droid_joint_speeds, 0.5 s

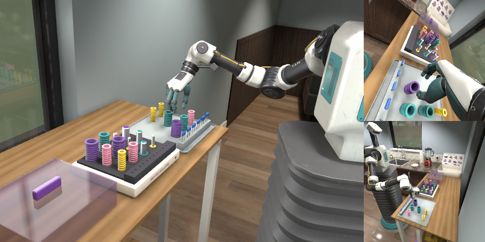R joints 20 50 92 79 -87 -48, 464 -412 128, 1 0 -100, 58 81 0, 41, tips 15 19 124, 24 75 126, 6 75 125, -10 40 66, -22 39 59. Torso joints 459. Base. Camera 352 794 601, 7 -91 -40, -99 -11 7

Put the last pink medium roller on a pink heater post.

[0.06, 0.24, -0.66, 0.29, -0.07, -0.69, 0.57, 0.000, 0.000, 0.000, 0.000, 0.000, 0.000, 0.000, 0.000, 0.000, 0.000, 0.000, 0.000, 0.000, 0.000, 0.000, 0.000, 0.000, 0.000, 0.000]
